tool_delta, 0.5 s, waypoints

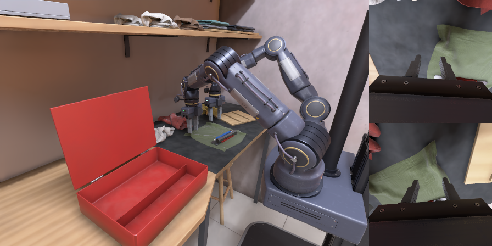R 183 410 1100, 8 100 -6, 85 -3 53, 51. L 52 413 936, 8 100 -6, 62 0 78, 41. Base. Camera 471, 1 38 93, 100 -2 0

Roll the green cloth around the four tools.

R451488486504507542504 L455477488500509500500 B500500500
